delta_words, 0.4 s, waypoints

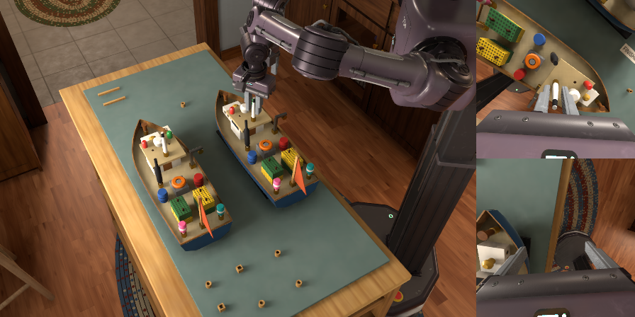R 65 1003 1241, 0 100 0, 72 0 70, 110. L 33 934 1024, 0 100 0, -86 0 51, 21. Base. Camera 1135, -1 75 66, 100 1 0

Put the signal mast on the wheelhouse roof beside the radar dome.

R right 0 tipaway 0 L right 5 up 68 away 1 tipaway 0 open 38 B500500500
